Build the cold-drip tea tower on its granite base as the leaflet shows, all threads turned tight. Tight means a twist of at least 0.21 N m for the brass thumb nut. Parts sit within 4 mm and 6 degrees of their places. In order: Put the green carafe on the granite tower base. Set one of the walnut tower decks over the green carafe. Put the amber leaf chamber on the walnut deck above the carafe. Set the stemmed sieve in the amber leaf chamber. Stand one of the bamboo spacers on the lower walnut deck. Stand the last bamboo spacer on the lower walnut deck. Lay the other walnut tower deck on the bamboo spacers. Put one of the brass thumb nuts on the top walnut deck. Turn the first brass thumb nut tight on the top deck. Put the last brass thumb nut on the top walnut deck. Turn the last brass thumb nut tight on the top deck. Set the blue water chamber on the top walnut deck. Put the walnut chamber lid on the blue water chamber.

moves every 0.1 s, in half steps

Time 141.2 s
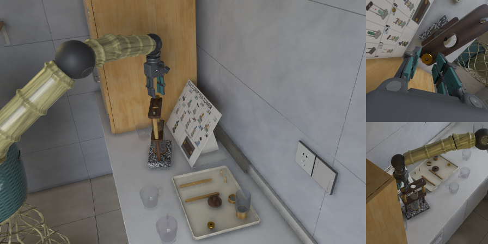C532 R457662580499600500421499439038e410580472

R523448447500504500500
R534476419500506500500
R541508404500508500500
R541528404500508500500
R538536407500508500500
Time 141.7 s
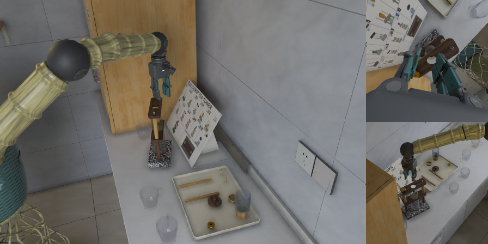C532 R466658559500600500417500444038e413575454

R538538407500508500503
R539538406500506500503
R540538406500506500500
R540536408497508501500
R538536407498508499500
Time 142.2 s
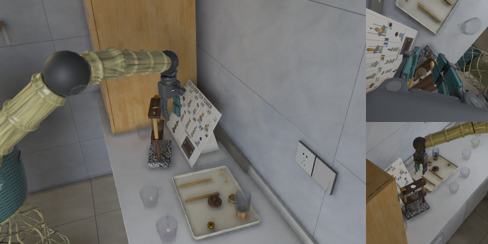C532 R477669533500600500414500450041e417576435

R538536407500508500500
R539536406500508500500
R539538406500508500500
R538538407500506500500e505512444
R538536407498506499500e504512446
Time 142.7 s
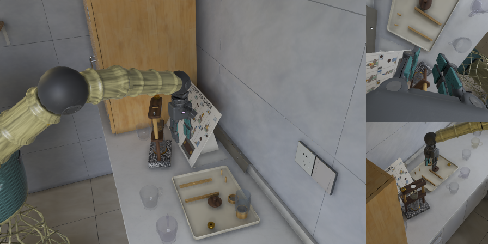C532 R486678510500600501410500456041e420580417

R538536407498508499500e505516444
R538536407500508500500
R540538406500508500500
R540536406500508500500
R538536407500508500503
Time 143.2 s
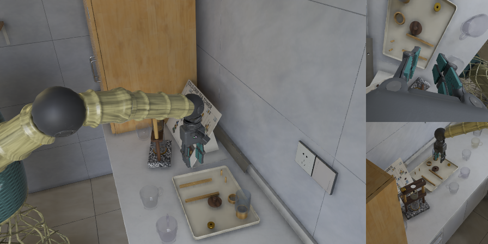C532 R497689484500600501408500462041e421586401

R537536409499508497500
R537540409499506497500
R536548413500506500500
R533560420500506500500
R527576435498506499500
